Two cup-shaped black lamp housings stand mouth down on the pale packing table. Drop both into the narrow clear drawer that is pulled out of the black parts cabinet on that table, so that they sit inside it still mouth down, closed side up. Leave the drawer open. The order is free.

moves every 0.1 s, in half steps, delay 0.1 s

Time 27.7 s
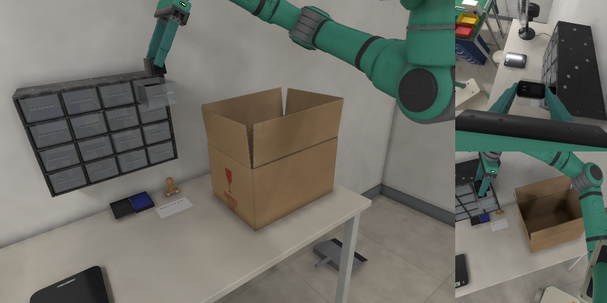C525 R445520443458586471444500583070e559505474

hold
hold
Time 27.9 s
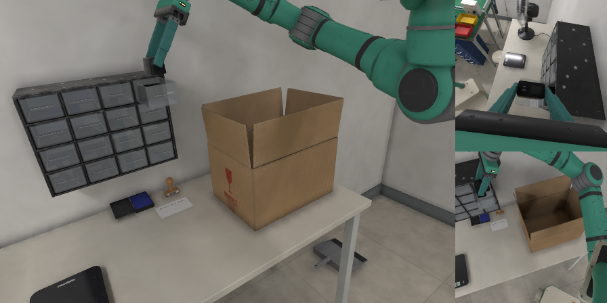C525 R445520443457586471444500583070e559505474

hold
R494508507
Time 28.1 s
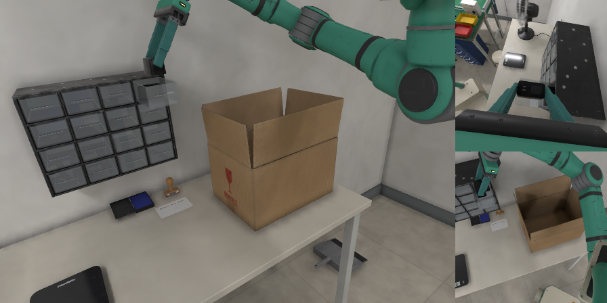C525 R445520443457586471444500583070e559505474

R489518515
R492526512
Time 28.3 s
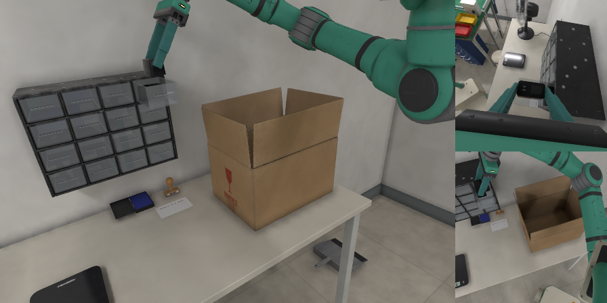C525 R443522444458586471444500583070e559507474

R498532505500502500500
R499540503
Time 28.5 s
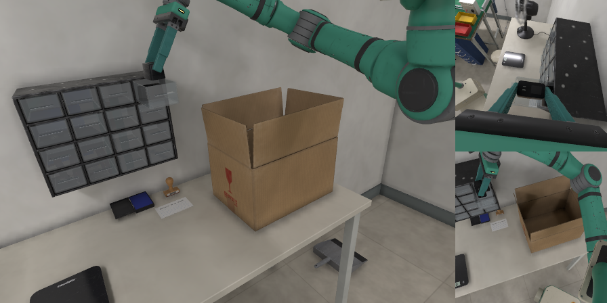C525 R443526445457586472444500583070e559509474

R500546500
R500550500
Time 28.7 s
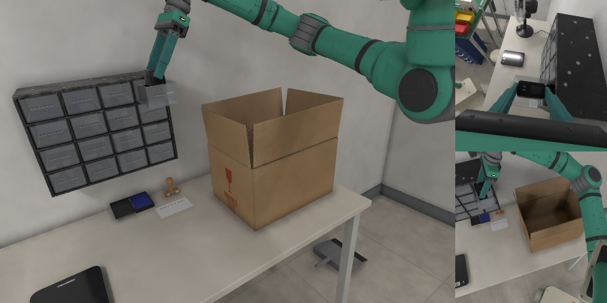C525 R443532445457586472445500583070e560512475

R501552502
R501542502
